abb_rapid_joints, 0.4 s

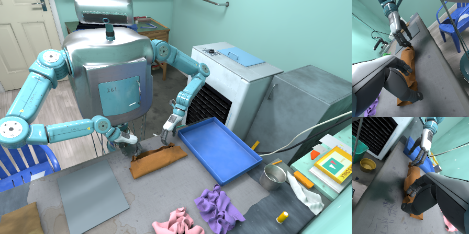R joints 70 42 -102 129 29 -48 32, 335 -43 50, 12 0 -99, 34 94 4, 30, tips 15 24 124, 21 69 125, 4 69 125. L joints 20 62 -46 133 52 -49 -14, 334 172 50, 12 0 -99, -36 93 -4, 64, tips 15 -8 125, 21 -87 126, 4 -87 125. Torso joints 318. Base. Camera 945 -253 814, -62 46 -64, 53 84 9
T_ROB_R: MoveAbsJ [69.9,41.5,-101.9,128.9,29.5,-48.2,31.7], vmax, fine, tool0;
T_ROB_R: g_MoveTo 30.3;
T_ROB_R: Set_thumb [14.9,23.9,124.1];
T_ROB_R: Set_index [20.8,69.2,125.1];
T_ROB_R: Set_middle [4.0,69.3,125.4];
T_ROB_L: MoveAbsJ [20.1,61.9,-45.5,132.7,52.3,-49.0,-14.1], vmax, fine, tool0;
T_ROB_L: g_MoveTo 64.3;
T_ROB_L: Set_thumb [14.8,-7.6,124.8];
T_ROB_L: Set_index [21.3,-87.2,125.7];
T_ROB_L: Set_middle [3.8,-86.6,125.5];
Set_torso [317.5];
Set_base [0.0,0.0,0.0];

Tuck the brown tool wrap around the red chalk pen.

T_ROB_R: MoveAbsJ [73.9,49.7,-100.1,133.9,35.2,-47.9,35.9], vmax, fine, tool0;
T_ROB_R: Set_thumb [14.8,24.0,124.1];
T_ROB_R: Set_index [20.9,69.2,125.1];
T_ROB_R: Set_middle [4.0,69.3,125.8];
T_ROB_L: MoveAbsJ [22.6,58.2,-42.2,136.4,48.2,-59.6,2.5], vmax, fine, tool0;
T_ROB_L: g_MoveTo 95.7;
T_ROB_L: Set_thumb [14.8,10.4,123.8];
T_ROB_L: Set_index [21.3,-104.2,124.7];
T_ROB_L: Set_middle [3.8,-103.6,125.5];
Set_base [-0.2,0.0,0.0];
